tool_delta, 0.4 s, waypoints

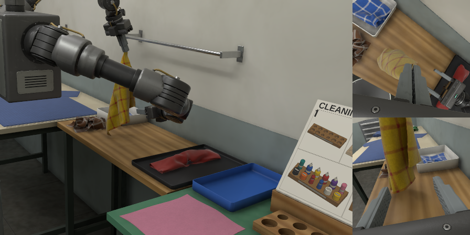R -98 435 1637, -59 20 78, 78 -8 61, 67. L -205 206 1755, 31 92 24, 85 -16 -51, 1. Base. Camera 598, 1 27 96, 100 -5 0

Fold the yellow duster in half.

R498502504500500501497 L498498498501500476499 B500500500
